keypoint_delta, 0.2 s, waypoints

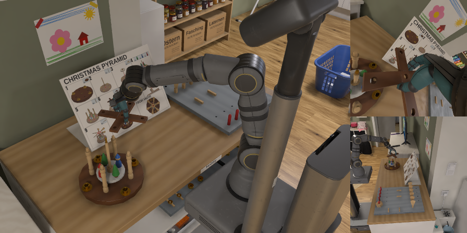R -169 739 918, 1 100 -5, -52 5 85, 44, tips 13 11 104, 19 68 105, 6 67 105. Base. Camera 971, 1 63 78, 100 -1 0

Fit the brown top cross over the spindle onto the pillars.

R464491436494503522504499492t501522496i501490499m499488497 B500500500
